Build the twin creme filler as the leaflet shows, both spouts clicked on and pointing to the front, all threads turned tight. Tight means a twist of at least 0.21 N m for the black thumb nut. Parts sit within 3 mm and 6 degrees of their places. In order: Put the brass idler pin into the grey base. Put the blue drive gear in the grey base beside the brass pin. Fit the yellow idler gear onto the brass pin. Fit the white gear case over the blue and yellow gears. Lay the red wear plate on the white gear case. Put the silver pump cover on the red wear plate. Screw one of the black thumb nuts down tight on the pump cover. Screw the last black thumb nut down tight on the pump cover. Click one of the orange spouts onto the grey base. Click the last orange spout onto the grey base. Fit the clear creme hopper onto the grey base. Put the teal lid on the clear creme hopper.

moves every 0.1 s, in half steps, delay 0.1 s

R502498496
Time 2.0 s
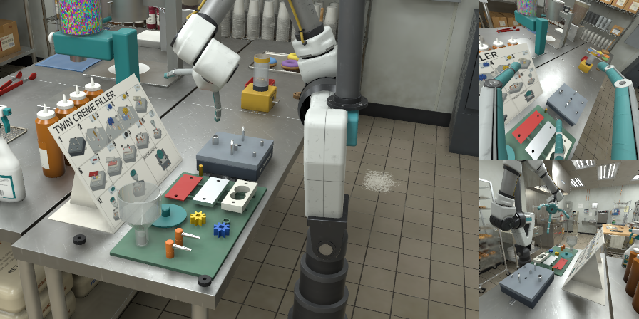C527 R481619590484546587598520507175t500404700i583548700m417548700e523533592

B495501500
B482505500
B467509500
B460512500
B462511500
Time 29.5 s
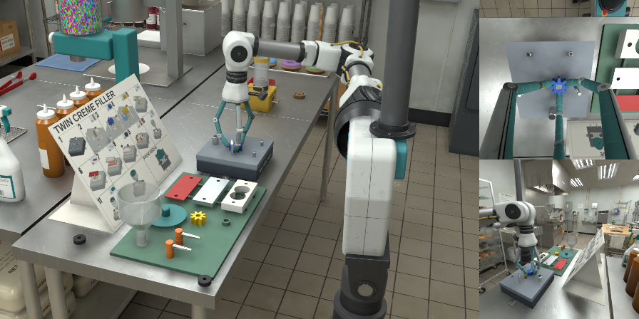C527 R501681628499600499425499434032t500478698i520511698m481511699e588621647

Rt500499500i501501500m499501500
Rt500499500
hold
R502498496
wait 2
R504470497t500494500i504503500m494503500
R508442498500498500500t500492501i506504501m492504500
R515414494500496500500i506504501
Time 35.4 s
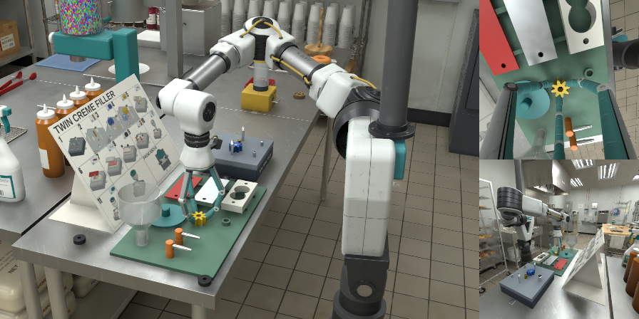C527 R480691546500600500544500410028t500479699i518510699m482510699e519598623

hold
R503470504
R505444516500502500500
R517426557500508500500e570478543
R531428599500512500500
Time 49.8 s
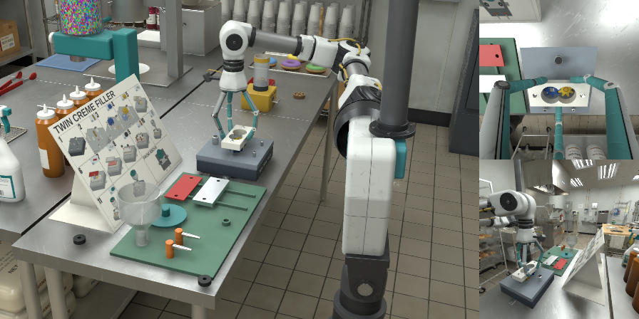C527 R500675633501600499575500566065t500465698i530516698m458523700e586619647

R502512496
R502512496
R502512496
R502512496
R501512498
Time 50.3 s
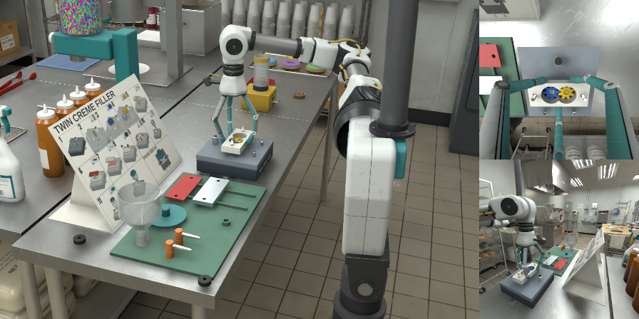C527 R500678633501600499575500566065t500465698i530516698m458524700e586619647

R501512498
R501512498
R502510496
hold
hold
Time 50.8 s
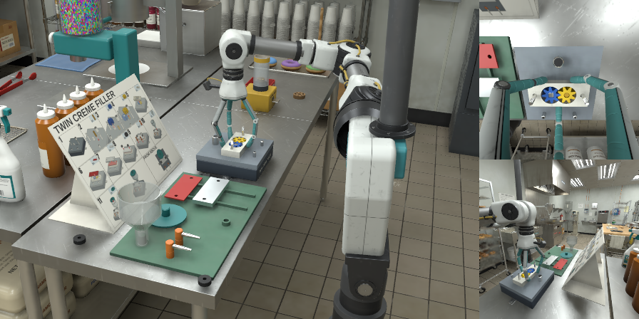C527 R500681633501600499575500566065t500465698i530516698m458524700e586620647

hold
R504502497t500501500i496502500m509495499
Rt500499500i499500500m500500501
Ri501501500m499500500
R501500498t500498500i502502500m499500500
Rt500498500i502502500m499501500
Rt500497500i502502500m498501500
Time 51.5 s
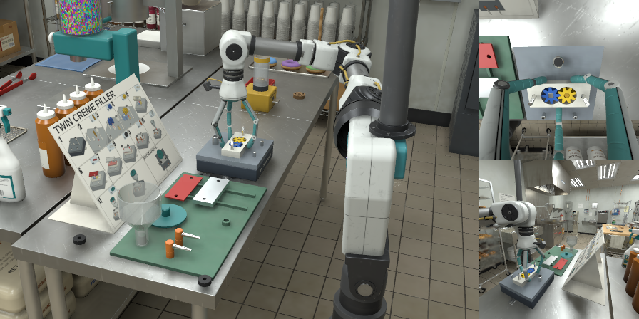C527 R500681633501600498575500566069t500463698i532516698m456525700e586620647

Rt500487501i510507501m493504500
Rt500484501i514509501m491506500
Ri511508501m494504500
Rt500496500m499501499
Rm502499499
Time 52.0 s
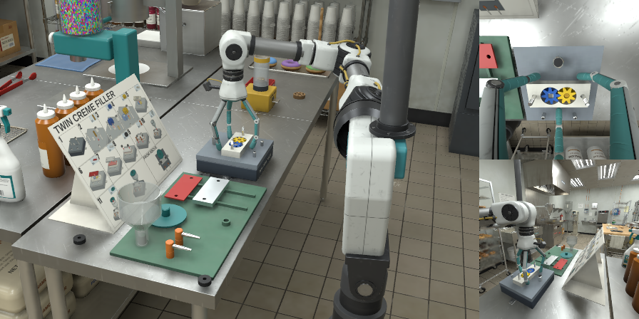C527 R500681633501600498575500566098t500446699i546526699m447530700e586620647

Rm503498500
Rm504498500
Rm504498500
hold
hold
R502472496
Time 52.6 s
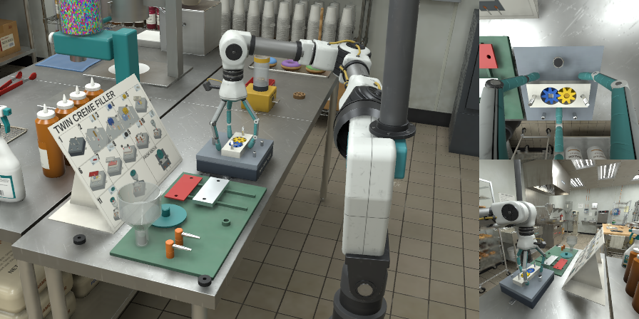C527 R500681633501600498575500566094t500447699i546527700m453527699e586620647

R499444493502498501500t500499500i501501500
R487418474502484501500
R470412447502466501500
R448434412500442500500
R431464385500424500500
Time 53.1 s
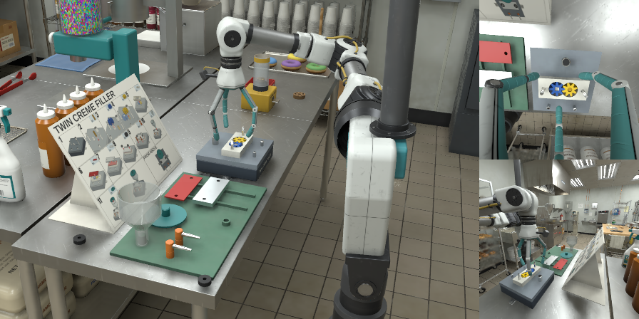C527 R496668627501600499564500577095t500446699i547527700m453527699e579615647

R421490368500412500500e397452489
R418504362501408503500
R420514363501410503500
R424526368499414502500
R435552389499428502500
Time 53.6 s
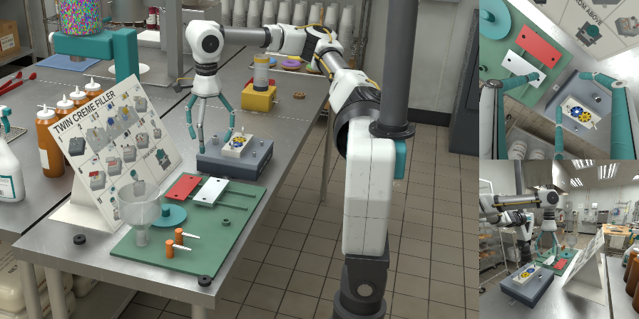C527 R479669600501600501507499600095t500446699i547527700m453527699e555606643

R450576416499444502500
R471582448499466502500
R489572474499482502500
R497546489
R502526496
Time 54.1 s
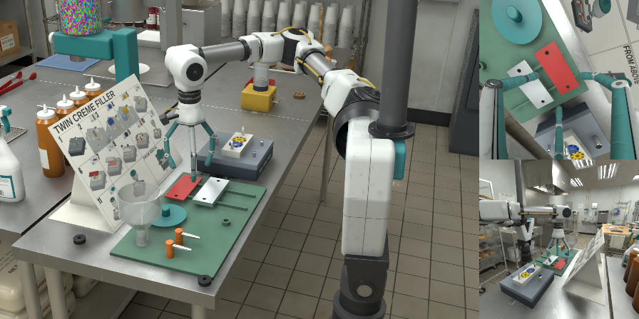C527 R472684589500600501481499598095t500446699i547527700m453527699e544609640

hold
hold
R501500498
hold
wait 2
R504514497e501500498
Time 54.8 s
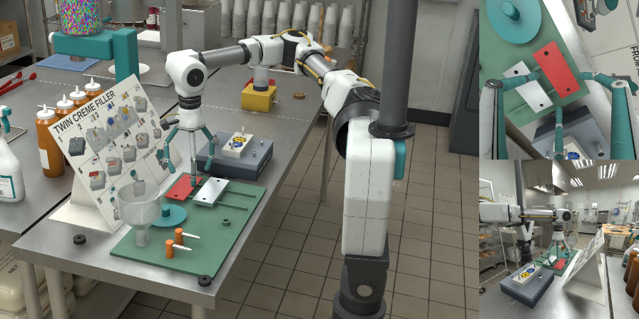C527 R472685589500600500481500598095t500446699i547527700m453527699e544609640

R505530496
R503540495
R502538496
R501524498
hold
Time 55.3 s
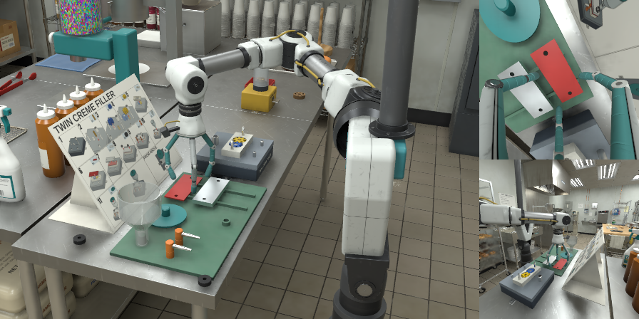C527 R472692589500600500481500598095t500446699i547527700m453527699e544611640

hold
Rt500503500i498498500m503499500
Rt500509500i493495500m508496500
R502498496t500512500i490494500m511494500
Rt500512500i490494500m510494500
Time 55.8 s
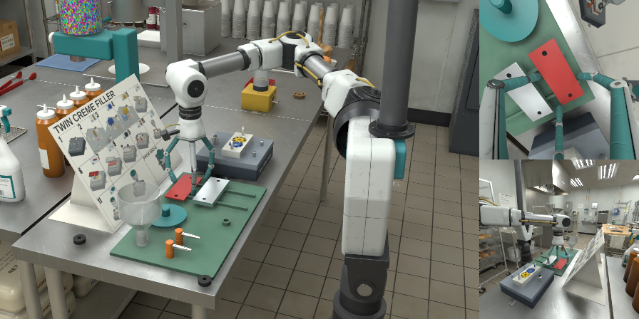C527 R472692589500600500481500598079t500454699i541523700m460523699e544611640

Rt500512500i496498500m510494500
Rt500503499i493496499m505498499
Rt500505498i484491497m510496498
Rt500509498i477486495m514494497
Rm514496498
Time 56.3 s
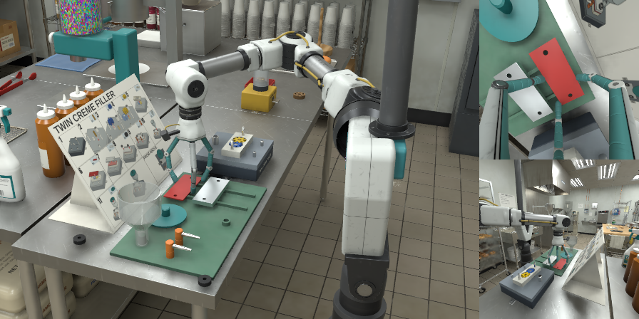C527 R472693589500600500481500598069t500461698i539523699m466516699e544611640

Ri479487496m514499498
Ri482487497m512503499
hold
Rm512503498
hold
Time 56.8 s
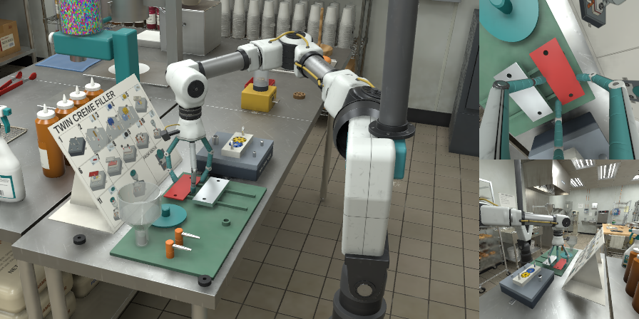C527 R472693589500600500481500598067t500463698i541523700m469517699e544611640

hold
R503468499i479489497m511495498
R505438503
R515404518
R533388536500498500500i481487496m511500498
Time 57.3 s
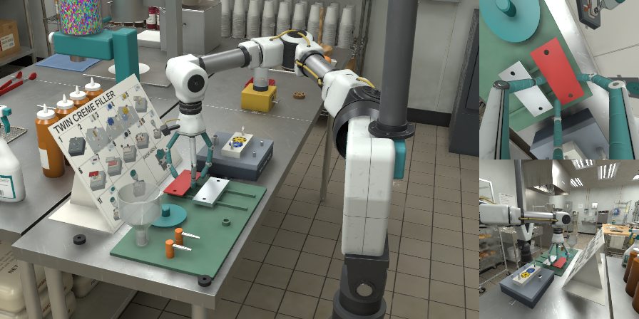C527 R473685590500600500481500598065t500463698i540524700m469513698e546609641

R553390565
R575406593
R591428613500498500500
R600444625500496500500t500507499i481487497m511502499
R605454630
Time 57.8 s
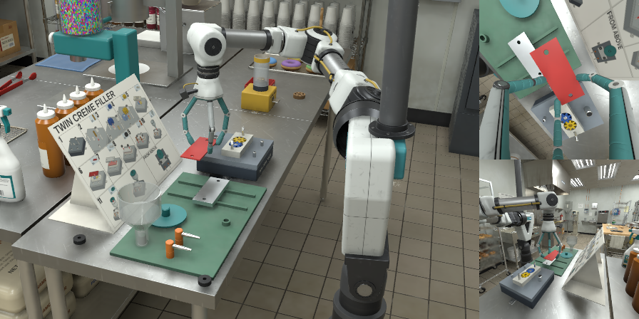C527 R487667609499600500479500598065t500463698i540523700m470513698e567611646

R606458631503496499500
R602474626
R594494615503498499500
R569522583m511502498
R540540547
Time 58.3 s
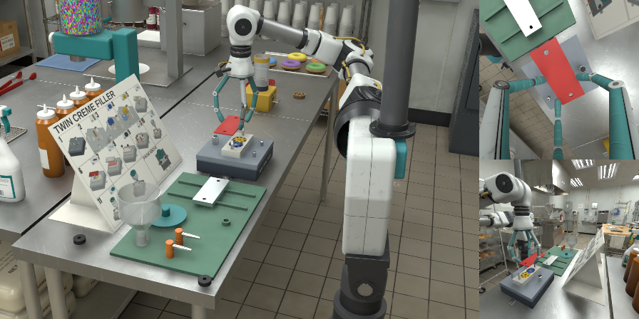C527 R507664634499600500478500597065t500463698i541523700m470514698e591620646

R517538519
R505524503
hold
R502502496
hold
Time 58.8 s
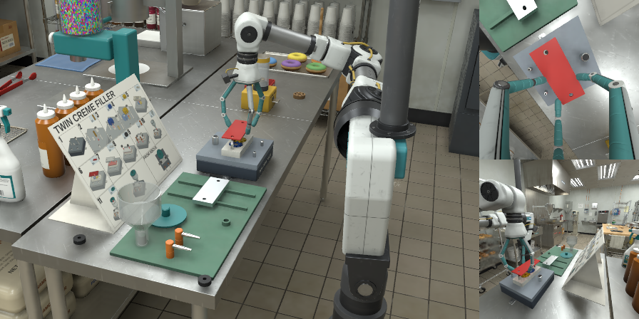C527 R509669636499600501478499597065t500463698i541523700m470514698e594622646

Ri480487496m511503498
hold
Ri479489497m509497498
hold
R501498498
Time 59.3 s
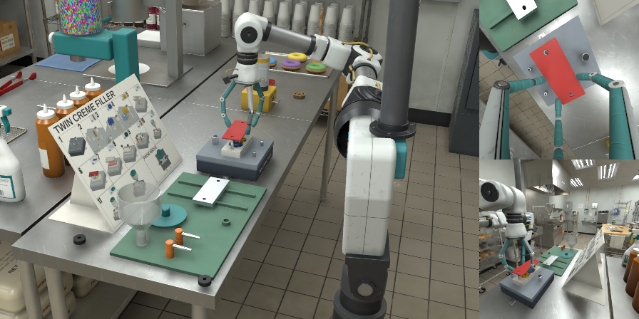C527 R509669636499600501478499597065t500464698i540524700m470513698e594622646

hold
Ri482487496m511501498
hold
R501498498
hold
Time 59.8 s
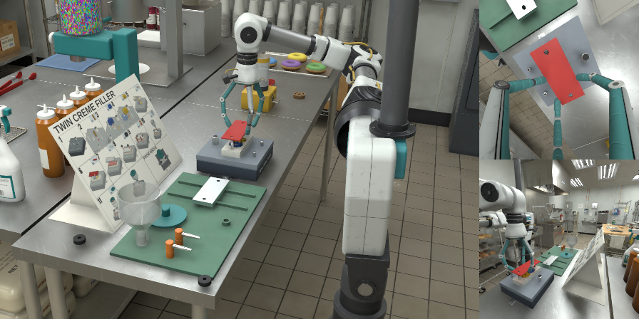C527 R509670637499600501478499597064t500464698i541523699m470513698e594622646

hold
R502498496499498502500
R503502495498498504500
R505506496497498505500
R505510496i481487497m511502499
R502512496
